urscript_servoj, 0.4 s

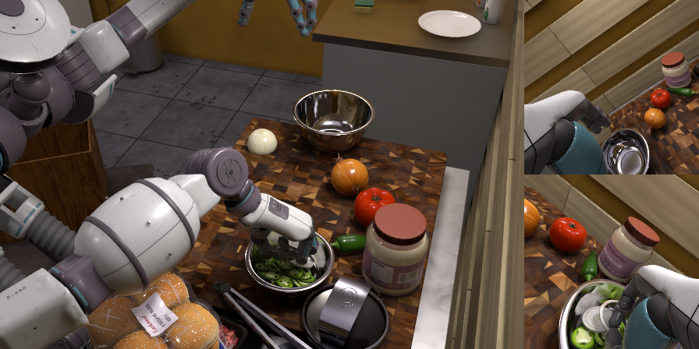R joints 132 47 -86 114 -114 77 -121, 757 -99 85, 0 0 -100, 98 19 -1, 0, tips 24 45 134, 27 67 136, 9 54 81. L joints 154 66 -71 117 92 -101 50, 597 303 363, 0 0 -100, -100 0 0, 119, tips 21 14 152, 30 -130 154, 6 -130 154. Torso joints 280. Camera 985 -808 920, -28 72 -64, 94 34 -2
servoj([2.3060, 0.8131, -1.4946, 1.9922, -1.9868, 1.3357, -2.1087]) # right
rq_move(255) # right
set_thumb([0.024, 0.045, 0.134]) # right
set_index([0.027, 0.067, 0.136]) # right
set_middle([0.009, 0.054, 0.081]) # right
servoj([2.6959, 1.1519, -1.2416, 2.0393, 1.6021, -1.7686, 0.8800]) # left
rq_move(0) # left
set_thumb([0.021, 0.014, 0.152]) # left
set_index([0.030, -0.130, 0.154]) # left
set_middle([0.006, -0.130, 0.154]) # left
set_torso([0.280])

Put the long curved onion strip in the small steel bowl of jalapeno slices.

servoj([2.3127, 0.8120, -1.4888, 1.9893, -1.9774, 1.3422, -2.1132]) # right
set_thumb([0.024, 0.044, 0.134]) # right
set_index([0.027, 0.068, 0.136]) # right
set_middle([0.009, 0.053, 0.081]) # right
